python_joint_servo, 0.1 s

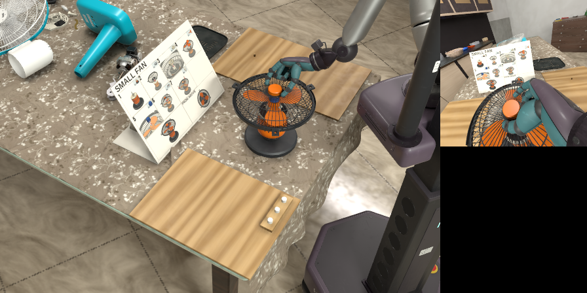R joints 5 50 39 133 -21 -38 31, 338 333 232, -25 69 -68, 94 34 -1, 39, tips 14 10 125, 15 83 125, 6 44 67, -10 42 59, -22 40 54. Torso joints 789. Base. Camera -839 946 1391, 64 -23 -74, -35 -94 -1
arm.servo_j([0.086, 0.868, 0.681, 2.327, -0.369, -0.660, 0.534])
arm.gripper.move(0.039)
arm.move_thumb(0.014, 0.010, 0.125)
arm.move_index(0.015, 0.083, 0.125)
arm.move_middle(0.006, 0.044, 0.067)
arm.move_ring(-0.010, 0.042, 0.059)
arm.move_little(-0.022, 0.040, 0.054)
torso.move(0.789)
base.move(0.000, 0.000, 0.000)

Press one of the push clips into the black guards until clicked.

arm.servo_j([0.134, 0.831, 0.706, 2.341, -0.397, -0.627, 0.560])
arm.move_thumb(0.015, 0.010, 0.125)
arm.move_middle(0.006, 0.044, 0.073)
arm.move_ring(-0.010, 0.041, 0.064)
arm.move_little(-0.021, 0.038, 0.057)
